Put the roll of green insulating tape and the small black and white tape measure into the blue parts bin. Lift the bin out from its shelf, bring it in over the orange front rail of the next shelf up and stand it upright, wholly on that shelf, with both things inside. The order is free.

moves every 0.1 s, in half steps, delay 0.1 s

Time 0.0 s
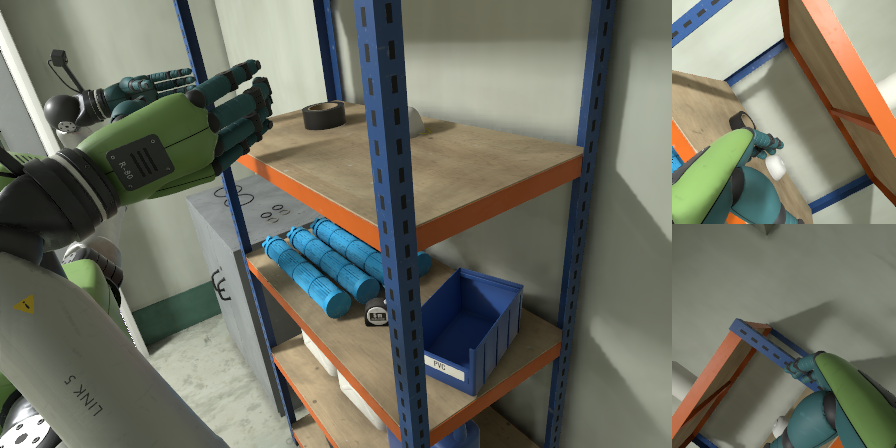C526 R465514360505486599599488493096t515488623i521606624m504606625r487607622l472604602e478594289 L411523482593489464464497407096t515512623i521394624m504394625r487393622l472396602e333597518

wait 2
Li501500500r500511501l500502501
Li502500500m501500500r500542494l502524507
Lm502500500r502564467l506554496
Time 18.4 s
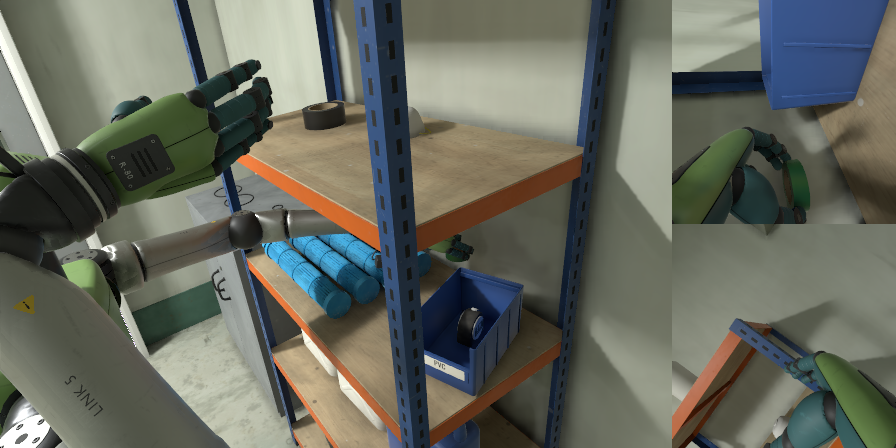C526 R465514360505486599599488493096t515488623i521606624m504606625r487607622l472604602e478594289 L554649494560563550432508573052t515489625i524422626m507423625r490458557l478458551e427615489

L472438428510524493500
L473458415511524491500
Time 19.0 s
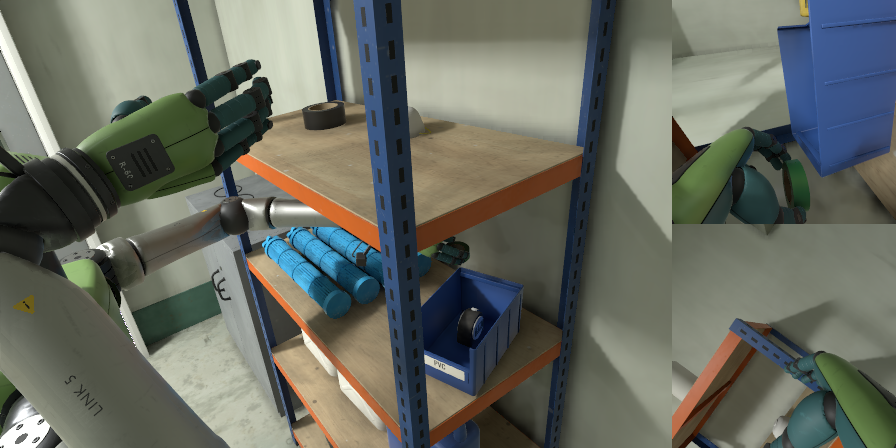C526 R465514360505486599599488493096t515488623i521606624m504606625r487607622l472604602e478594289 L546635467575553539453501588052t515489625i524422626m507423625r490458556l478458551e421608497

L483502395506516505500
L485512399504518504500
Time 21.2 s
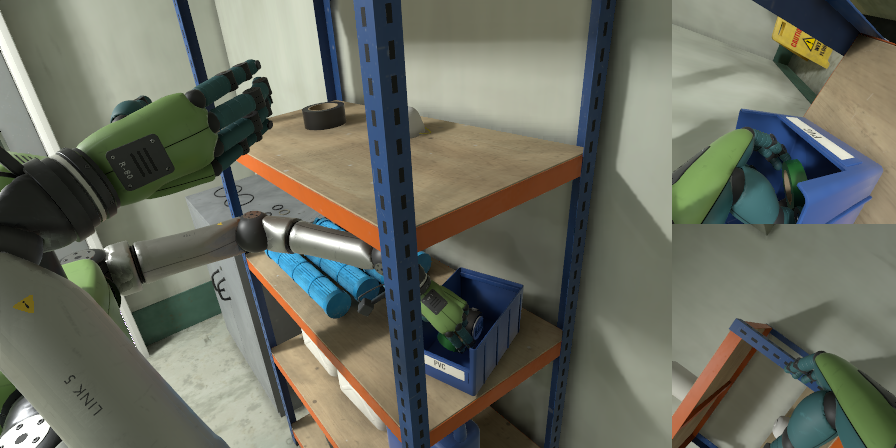C526 R465514360505486599599488493096t515488623i521606624m504606625r487607622l472604602e478594289 L538663430530587538443485581052t515489625i524422626m507423625r490458556l478458551e438609473

L501536501498488509500
L500526503499492504500
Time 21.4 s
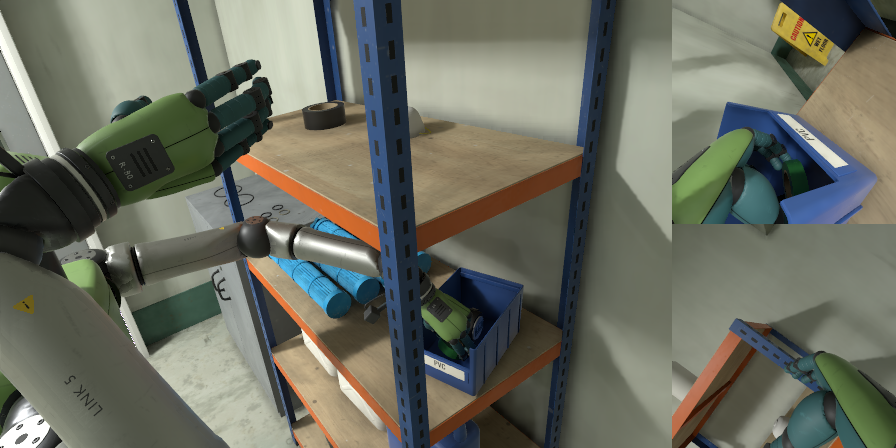C526 R465514360505486599599488493096t515488623i521606624m504606625r487607622l472604602e478594289 L538668430524589538439483577052t515489625i524422626m507423625r490458556l478458551e439611470

hold
hold
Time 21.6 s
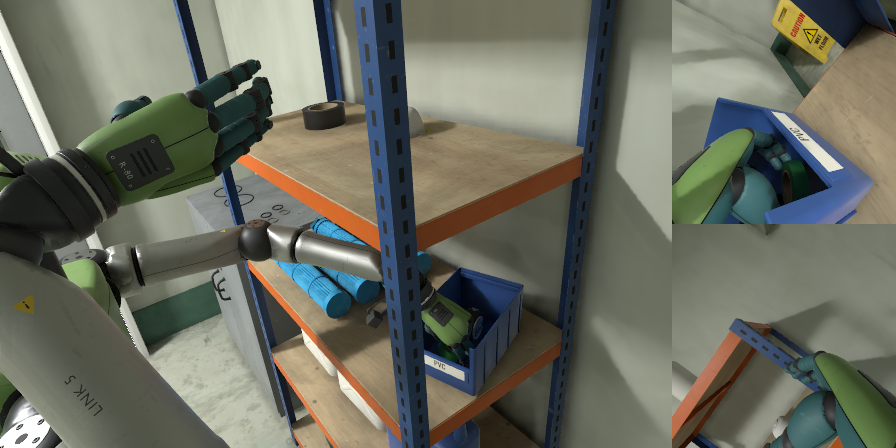C526 R465514360505486599599488493096t515488623i521606624m504606625r487607622l472604602e478594289 L538670430522590538437483576052t515489625i524422626m507423625r490458556l478458551e439613469

L501502501
hold
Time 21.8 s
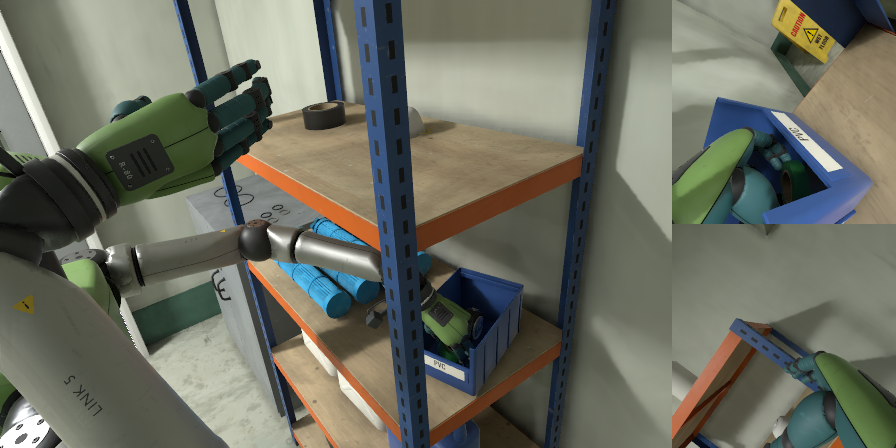C526 R465514360505486599599488493096t515488623i521606624m504606625r487607622l472604602e478594289 L538670430522590538437483576052t515489625i524422626m507423625r490458556l478458551e439613469

hold
L500500500t501493499i500503499m500503499r500499499
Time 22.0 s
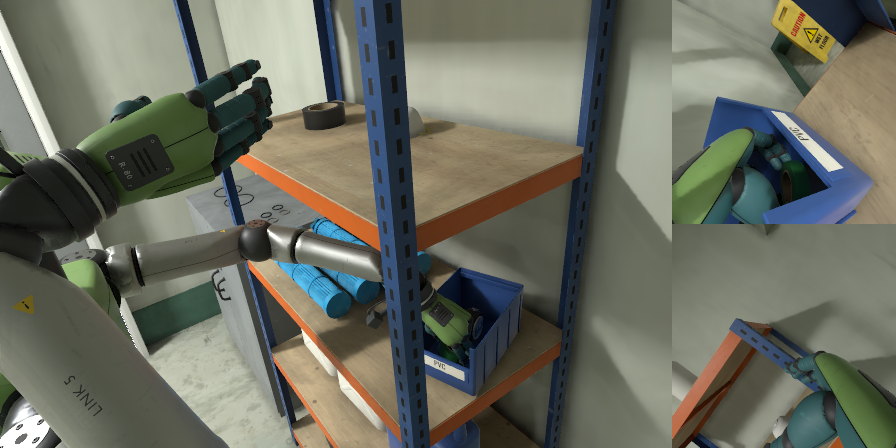C526 R465514360505486599599488493096t515488623i521606624m504606625r487607622l472604602e478594289 L538670430522590539437483576052t515489625i524422626m507423625r490458556l478458551e439613469

L500498500t500498500i500501500m500501500r500499500
Lt500501500i500499500m500499500r500501500
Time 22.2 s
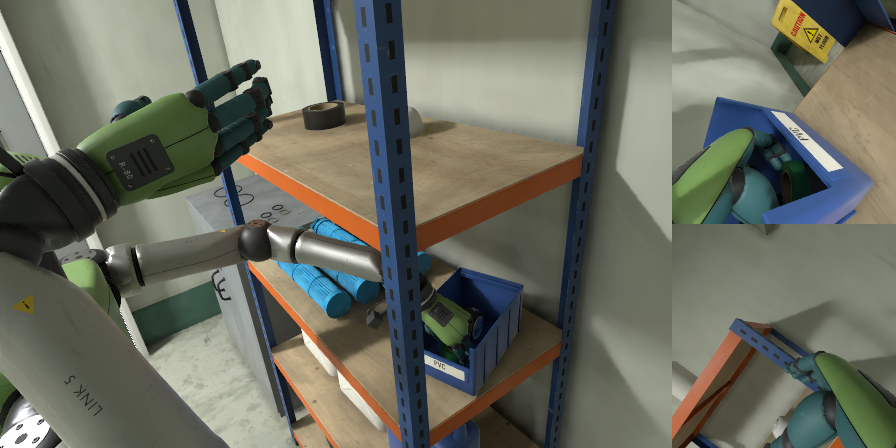C526 R465514360505486599599488493096t515488623i521606624m504606625r487607622l472604602e478594289 L538670430522590539437483576052t515490624i524422625m506423625r490457556l478458551e439613469

L500494500t500501500i500499500m500499500r500501500
L502478504501506496500t500502500i500498500m500498500
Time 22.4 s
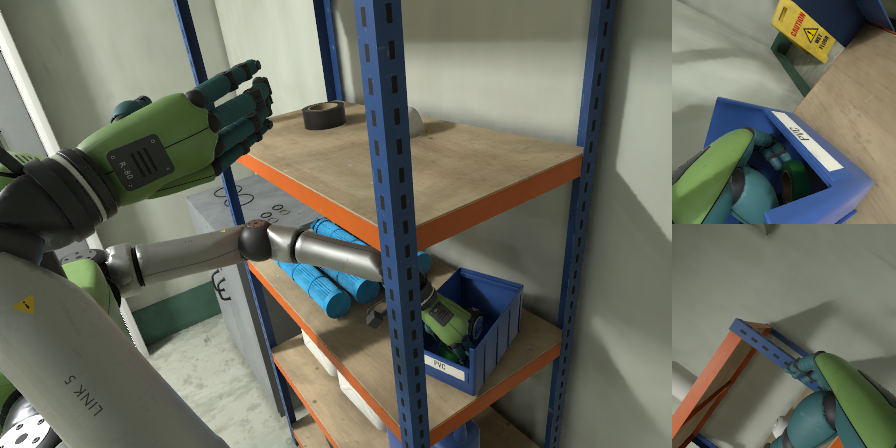C526 R465514360505486599599488493096t515488623i521606624m504606625r487607622l472604602e478594289 L538670430522590539437483576054t515491625i524421626m506422625r490458556l478458551e439613469

L503462506502514489500t500503500i500498500m500497500
L502442507504522481500t500505500i500492500m500492500r500501502l500501501
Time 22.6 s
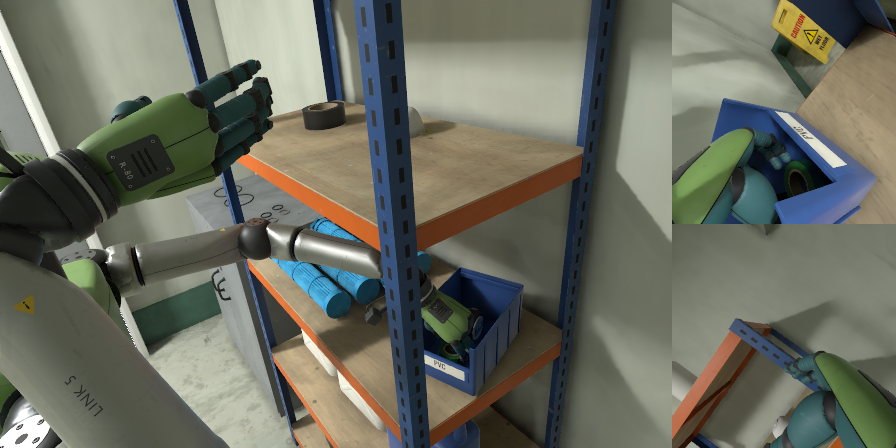C526 R465514360505486599599488493096t515488623i521606624m504606625r487607622l472604602e478594289 L538667431526589538439484578056t515491625i524420626m507421625r490458556l478458551e439612469

L500428506505528477500t500509500i500488500m500487500r500501504l501503503e480472542
L500426506505528477500t500506500l501502505
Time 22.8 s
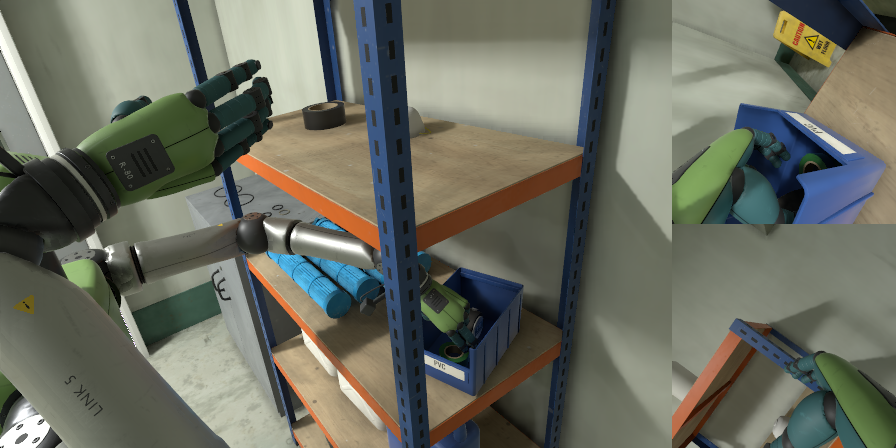C526 R465514360505486599599488493096t515488623i521606624m504606625r487607622l472604602e478594289 L539660431536586537445487583063t515494625i524416626m507417625r490459557l478459552e438610473

L500430503503528476500t500503500r500500506l500501503
L499438501503528473500r500500505l500500502
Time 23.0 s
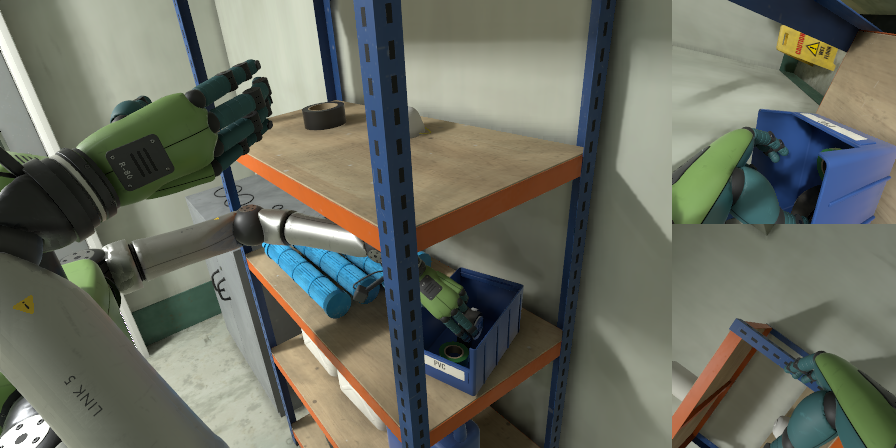C526 R465514360505486599599488493096t515488623i521606624m504606625r487607622l472604602e478594289 L539652431547582534453490588075t515499625i524408626m507409625r490459560l479461555e435607478

L497440500503526470500r500500504l500500502
L497452497502524472500
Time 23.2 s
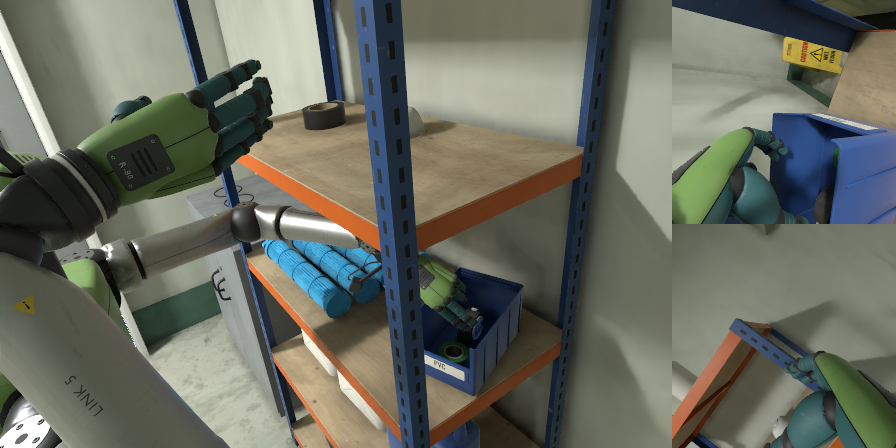C526 R465514360505486599599488493096t515488623i521606624m504606625r487607622l472604602e478594289 L540645431559575530462493592076t515499625i524408626m507408625r490460564l478461556e433606482

L500462497500522470500r500500502l501500502
L501476496497520468500e479518529
